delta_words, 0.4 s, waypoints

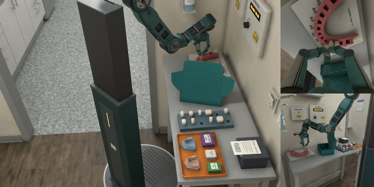R 297 1007 1585, 8 100 -1, 54 -5 -84, 10, tips 0 -13 152, 11 7 152, -12 7 152. Base. Camera 1135, -5 63 77, 100 7 0

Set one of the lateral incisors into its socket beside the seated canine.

R left 1 down 3 away 2 tipaway 1 ccw 1 tipleft 1 close 10t500514493i481489488m519488487 B500500500
